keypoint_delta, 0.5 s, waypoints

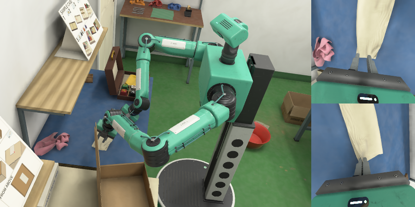R -65 1204 1352, -58 81 8, -78 -57 26, 2. L -145 1162 1157, -30 94 18, 92 33 -21, 24. Base. Camera 2007, 8 61 79, 99 -13 0

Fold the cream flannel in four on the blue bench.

R500500500504502499497497501 L477474542539505466535521470 B500500500
